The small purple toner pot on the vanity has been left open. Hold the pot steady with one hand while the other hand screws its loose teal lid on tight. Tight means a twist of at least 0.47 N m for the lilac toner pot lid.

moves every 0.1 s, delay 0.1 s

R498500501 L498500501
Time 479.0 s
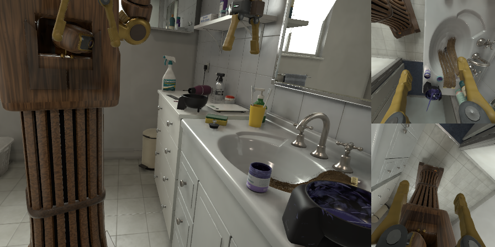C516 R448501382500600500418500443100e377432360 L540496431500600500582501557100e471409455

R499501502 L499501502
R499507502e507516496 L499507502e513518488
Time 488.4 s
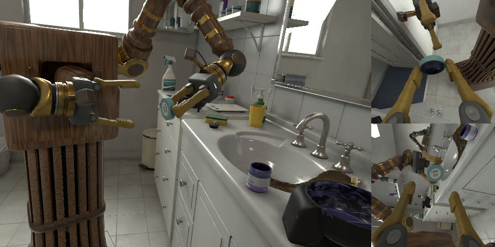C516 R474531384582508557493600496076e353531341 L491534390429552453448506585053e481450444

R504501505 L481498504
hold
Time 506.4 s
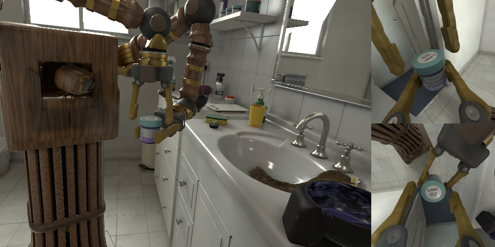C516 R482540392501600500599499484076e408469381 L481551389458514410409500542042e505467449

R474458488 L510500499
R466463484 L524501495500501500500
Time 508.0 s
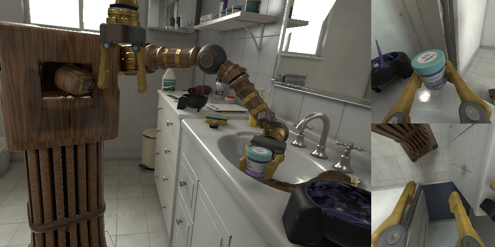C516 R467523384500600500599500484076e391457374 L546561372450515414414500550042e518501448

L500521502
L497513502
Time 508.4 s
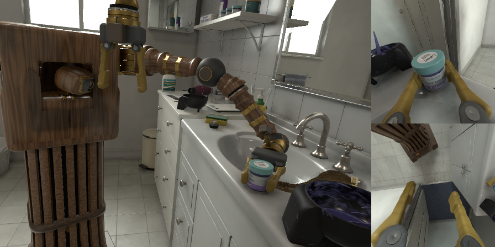C516 R467523384500600500599500484076e391457374 L547568371451514414413500549042e519511448

hold
L497499503
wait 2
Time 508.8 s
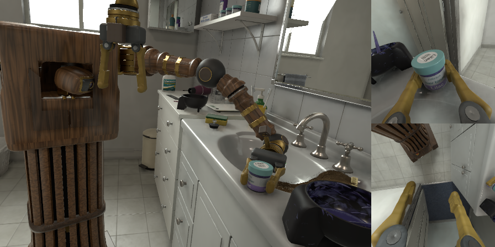C516 R467523384500600500599500484076e391457374 L547568371451514414413500549042e519512448

L497499503501500499540
L497499503501500499540
L497499503501500499540
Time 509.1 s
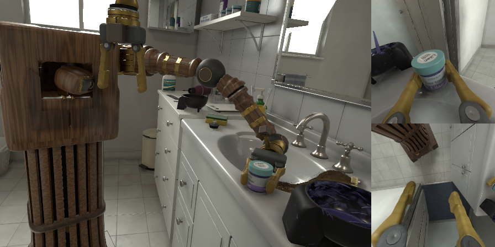C516 R467523384500600500599500484076e391457374 L547568371451514414413500549043e519512448

L496498502500500500528
hold
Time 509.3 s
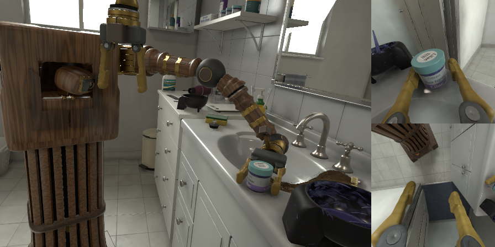C516 R467523384500600500599500484076e391457374 L547568372451515414413500549075e519512448

hold
L497495503
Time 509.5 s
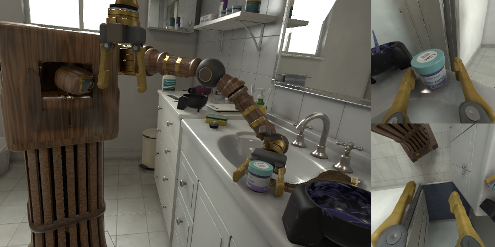C516 R467523384500600500599500484076e391457374 L547568372451514414413500549084e519512448

L498491504
L499483506
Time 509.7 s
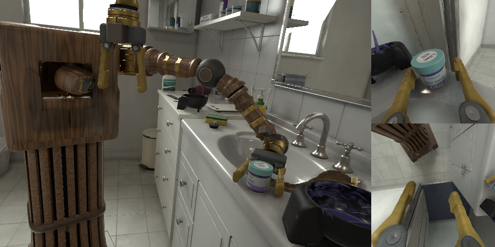C516 R467523384500600500599500484076e391457374 L547568371451514414413500550084e519512448

L501473508
L502460510e499485499
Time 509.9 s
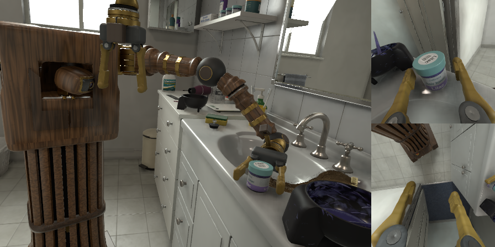C516 R467523384500600500599500484076e391457374 L547566372451514414413500549084e519510448

L503446512e498473501
L503438512e498469503
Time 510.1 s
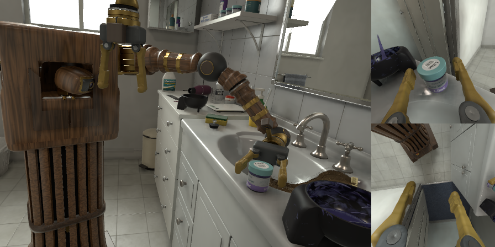C516 R467523384500600500599500484076e391457374 L548562373451514414413500549084e519505449

L502438512e497471503
L501447510
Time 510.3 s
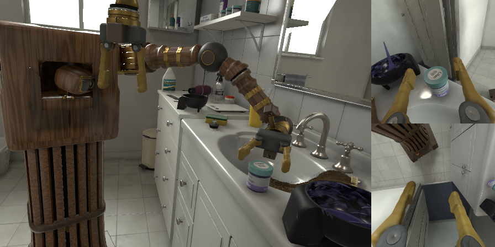C516 R467523384500600500599500484076e391457374 L549552375451514414413500549084e519497450

L500460508
L499474505
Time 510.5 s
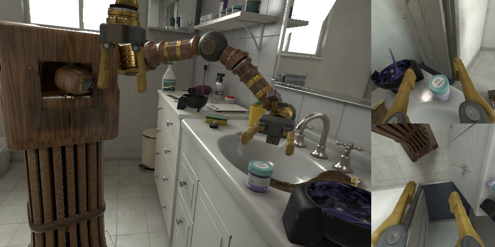C516 R467523384500600500599500484076e391457374 L550543376451514414413500549084e518490452

hold
hold
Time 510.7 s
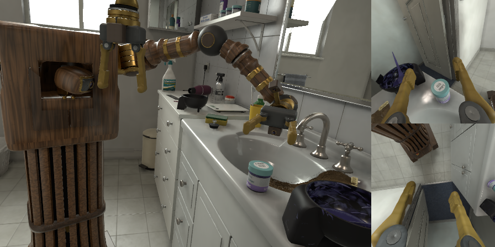C516 R467523384500600500599500484076e391457374 L550538377451515414413500549084e518486453

hold
L498498502
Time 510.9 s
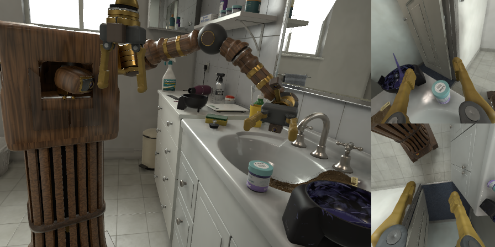C516 R467523384500600500599500484076e391457374 L550537377451514414413500549084e517486453

hold
hold
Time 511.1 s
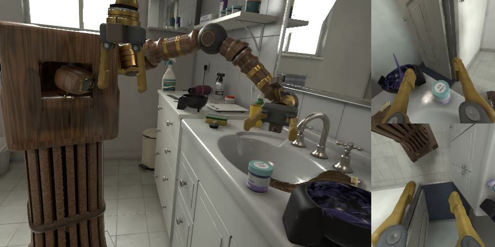C516 R467523384500600500599500484076e391457374 L550537377451514414413500549084e517486453

hold
hold
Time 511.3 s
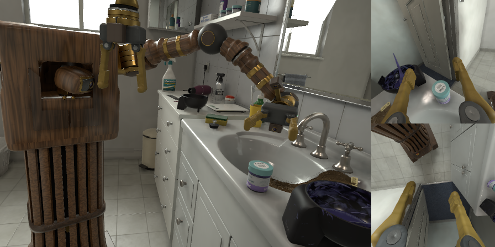C516 R467523384500600500599500484076e391457374 L550537377451514414413500549084e517486453

hold
hold
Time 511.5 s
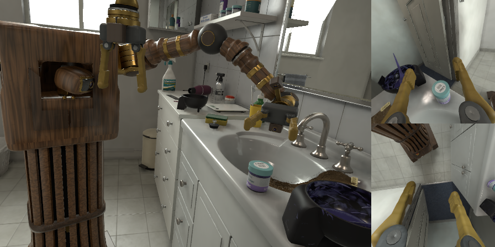C516 R467523384500600500599500484076e391457374 L550537377451514414413500549084e517486453

hold
hold
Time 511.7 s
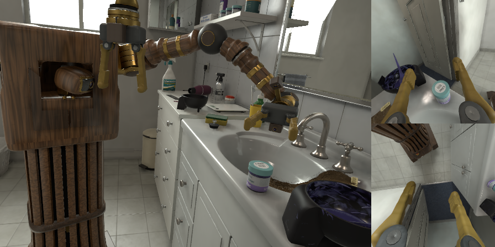C516 R467523384500600500599500484076e391457374 L550537377451514414413500549084e518486453

done
